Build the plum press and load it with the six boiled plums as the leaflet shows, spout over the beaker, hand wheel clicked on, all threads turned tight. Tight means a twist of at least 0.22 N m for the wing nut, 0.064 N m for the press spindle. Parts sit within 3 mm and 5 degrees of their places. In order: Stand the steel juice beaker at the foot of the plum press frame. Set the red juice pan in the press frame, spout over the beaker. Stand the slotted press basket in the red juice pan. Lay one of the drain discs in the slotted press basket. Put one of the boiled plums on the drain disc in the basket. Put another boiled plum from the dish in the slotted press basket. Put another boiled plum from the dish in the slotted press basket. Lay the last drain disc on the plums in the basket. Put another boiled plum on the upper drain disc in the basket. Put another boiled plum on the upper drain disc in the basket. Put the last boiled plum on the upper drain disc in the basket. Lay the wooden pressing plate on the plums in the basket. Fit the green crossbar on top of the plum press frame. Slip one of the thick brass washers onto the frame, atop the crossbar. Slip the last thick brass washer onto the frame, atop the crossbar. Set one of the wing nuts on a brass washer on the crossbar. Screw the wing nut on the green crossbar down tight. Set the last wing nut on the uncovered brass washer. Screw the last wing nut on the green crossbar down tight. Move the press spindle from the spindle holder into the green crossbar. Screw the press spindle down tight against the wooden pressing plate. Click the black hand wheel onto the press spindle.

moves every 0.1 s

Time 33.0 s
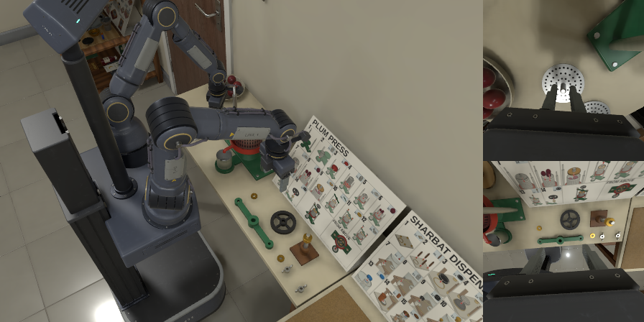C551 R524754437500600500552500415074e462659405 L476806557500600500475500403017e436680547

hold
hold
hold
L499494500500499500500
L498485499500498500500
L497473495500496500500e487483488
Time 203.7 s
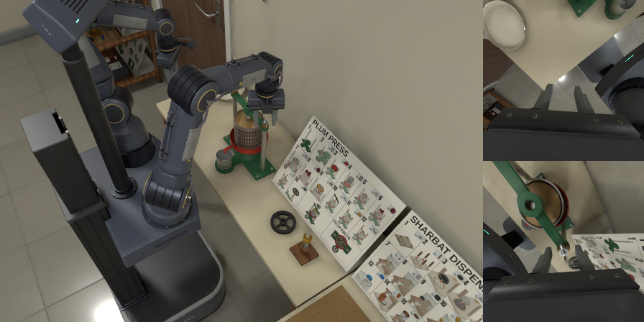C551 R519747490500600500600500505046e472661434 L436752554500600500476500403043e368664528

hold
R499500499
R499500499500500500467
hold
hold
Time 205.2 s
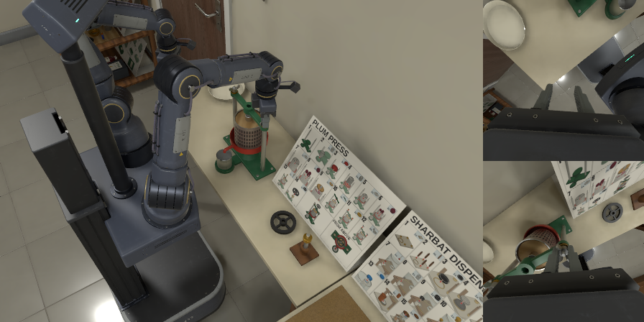C551 R519748490500600500503500400017e462661444 L436752554500600500476500403043e368664528

R499500499500521500500
R499500499500510500500
hold
hold
R499500499500502500529
hold
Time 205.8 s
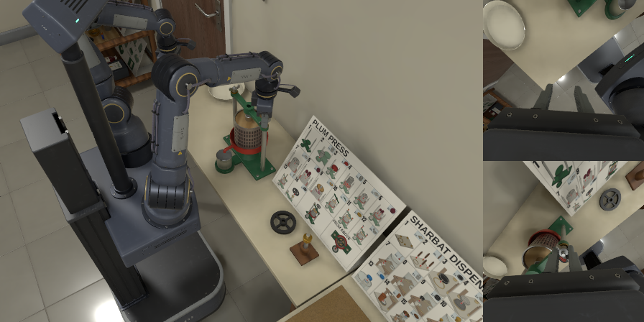C551 R519748490500600500486500401017e461661445 L436752554500600500476500403043e368664528

hold
hold
hold
hold
R500497498
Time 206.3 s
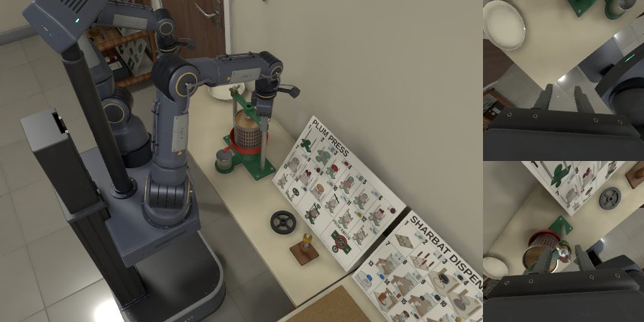C551 R518748490500600500484500401046e461661445 L436752554500600500476500403043e368664528

R500488498500499500500
R500478499500497500500
R500470497500490500500e497497490
R501468494500484500500
R503468489500481500500
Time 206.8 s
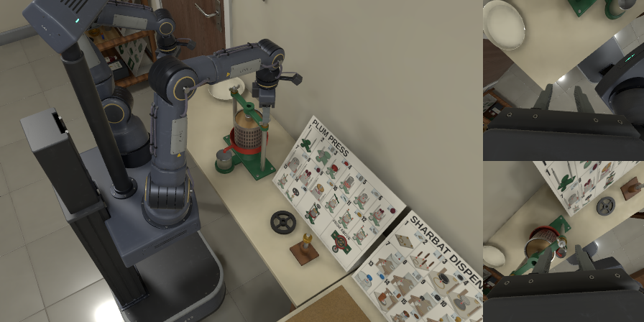C551 R519735489500600500500500400046e460660441 L436752554500600500476500403043e368664528

R506469484500480500500
R508475478500480500500
R510480473500480500500
R511487469500481500500
R512492468500481500500
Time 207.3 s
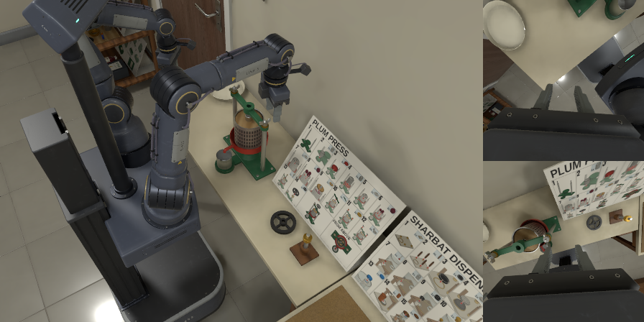C551 R524725476500600500535500406046e463658429 L436752554500600500476500403043e368664528

R512497467500480500500
R512499467500480500500
R512501467500481500500
R512503467499481500500
R512505468499481500500
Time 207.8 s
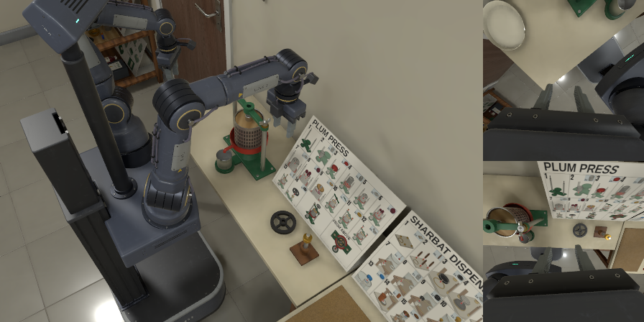C551 R531725460500600500565500424046e465658418 L436752553500600500476500403043e368664528

R513506468500480500500
R513509469500480500500
R513512469500480499500
R512514470500480499500
R511515471500481500500
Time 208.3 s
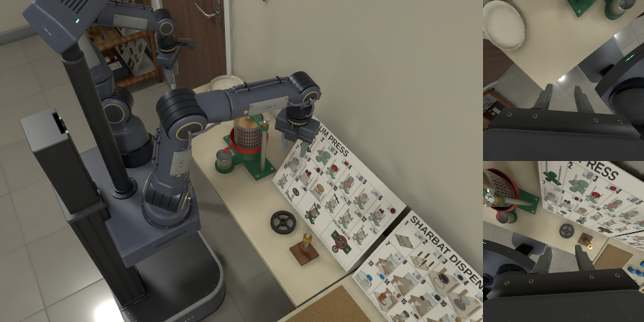C551 R537730446500600500586500449046e467659412 L436752553500600500476500403043e368664528

R510516471500480500500
R510516471500480500500
R509516470500480499500
R509517470500481499500
R508516470500480499500e505501502
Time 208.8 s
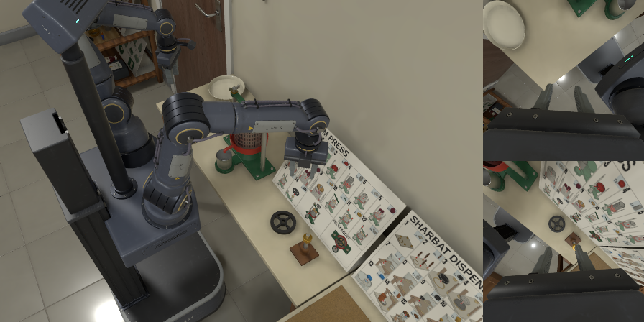C551 R543740429500600501599500484046e470660409 L436752553500600500476500403043e368664528

R508516470499480500500e506501503
R507517471499480500500e508502502
R507518471500481500500
R506521473500480500500
R506523476500480499500
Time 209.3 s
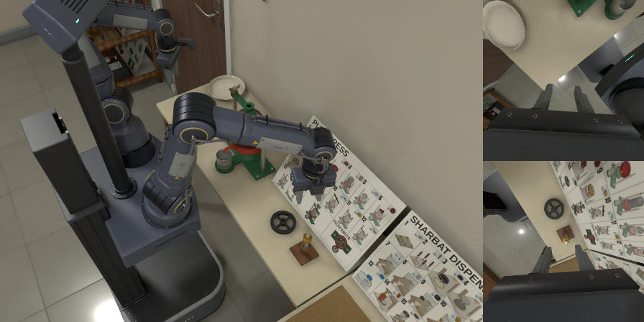C551 R547750415499600500598501520046e474661411 L436752553500600500476500403043e368664528

R505526480500480499500
R504528482500480499500
R503530486500481500500
R502532489500480500500
R501533491500480500500
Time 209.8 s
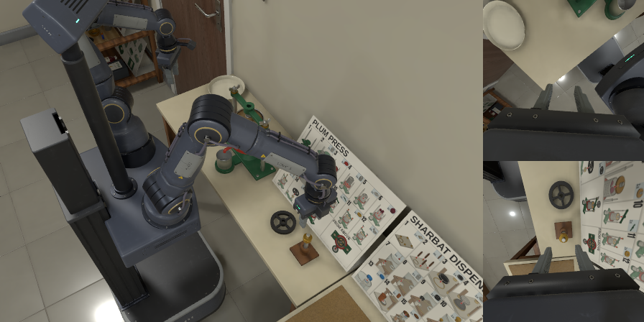C551 R549766407499600500585500553046e483665412 L436752553500600500476500403043e368664528

R500532494500481499500
R500527496500484499500
R499522498500487499500
R500514499500492499500
R499508500500495500500
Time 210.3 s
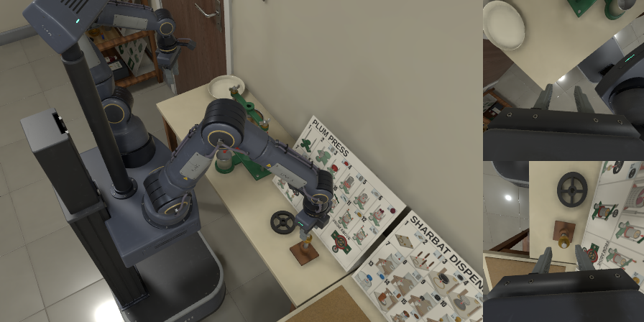C551 R550778406500600500570500571046e490668413 L437752553500600500476500403043e368664528

hold
R499500500
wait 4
R499499500
hold
hold
R499503501
R499508501
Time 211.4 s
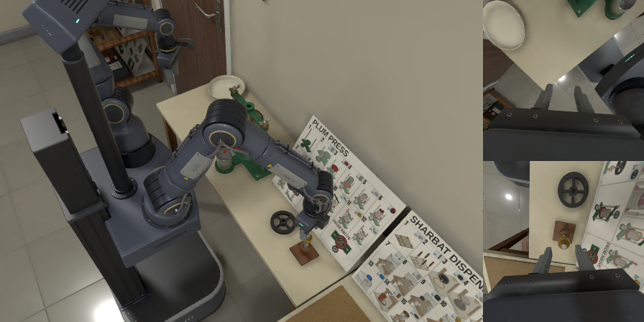C551 R549779406500600500570500572046e491669413 L436752553500600500476500403043e368664528

R499514501
R498518500e511507506
R499517500e511507506
R499514500e509506504
R499509499
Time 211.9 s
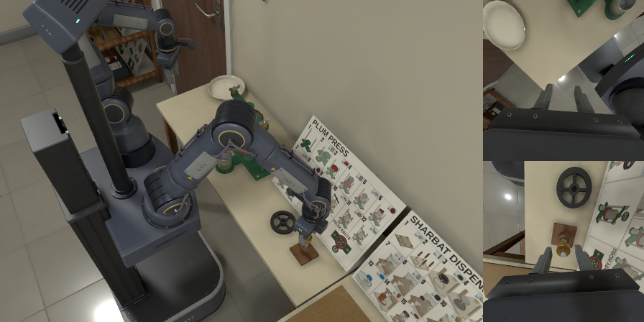C551 R549787407500600500570500572046e496672415 L437752553500600500476500403043e368664528

R499506499
hold
R499500500
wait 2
R499499500500500500460
R499499500500500500460
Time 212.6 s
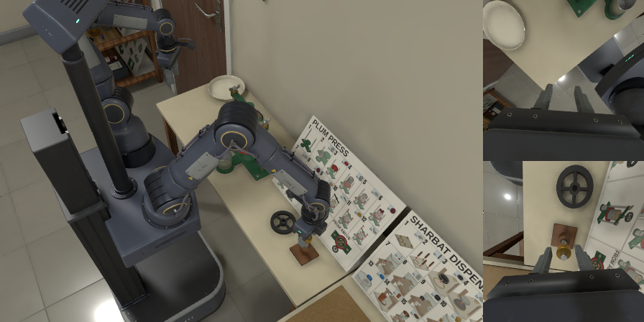C551 R549789407500600500570500572046e497673416 L436752553500600500476500403043e368664528

R499499500500500500460
hold
R499500499500500499466
hold
R500498499
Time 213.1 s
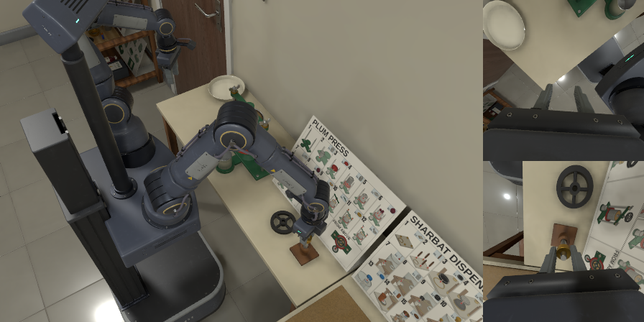C551 R549788407500600500570500572027e496672415 L436752553500600500476500403043e368664528

R500490500
R499479500
R499469500
R499464500
R498466502500499500500
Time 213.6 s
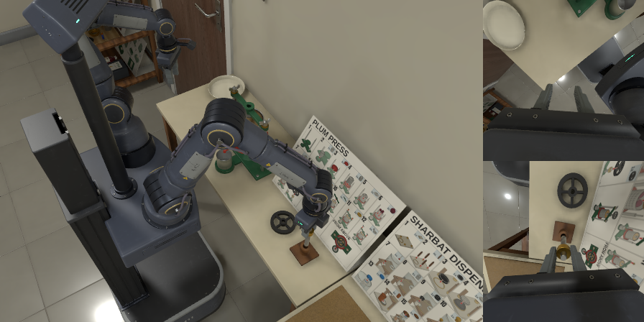C551 R549776407501600500570500572027e490668413 L436752553500600500476500403043e368664528

R494471507500498501500
R488472519500496501500
R482470529500495500500
R477470537500494500500
R475471540500493500500
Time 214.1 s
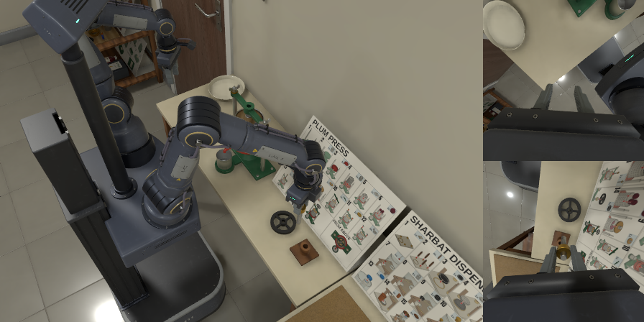C551 R542761420500600500563500577027e477663409 L436752553500600500476500403043e368664528

R475474541500493500500
R474475542501494500500
R474476541501494500500
R473475543500493501500
R474476542500494501500
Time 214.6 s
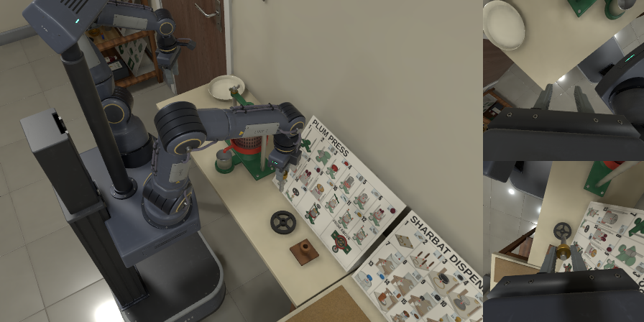C551 R530750439500600500555500584027e467661403 L436752553500600500476500403043e368664528

R474476543500494500500
R474476543501494500500
R474476543501493500500
R474477543500493500500
R474477544500494500500e500497518
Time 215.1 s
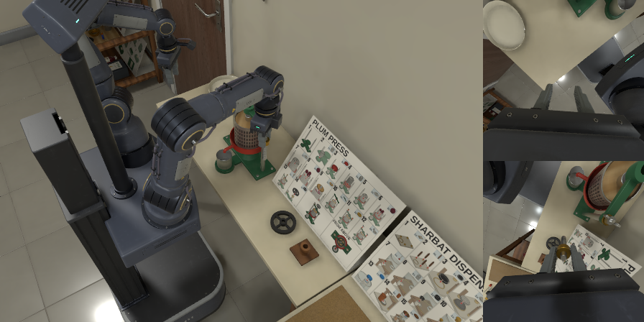C551 R517738462501600500545500589027e466660405 L436752553500600500476500403043e368664528

R477478545500494501500
R481479546500494501500
R485480549500493500500
R489481550501493500500
R492481550501494500500
